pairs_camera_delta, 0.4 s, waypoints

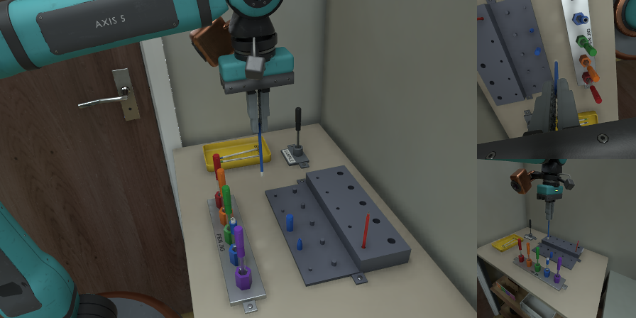R 35 -61 655, 8 82 56, -98 18 -12, 5. Camera 597, -8 -83 -56

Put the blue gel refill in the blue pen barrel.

position x=-55 y=+64 z=-34 rotation rx=-0.4 ry=+0.0 rz=+0.2 grip=+2
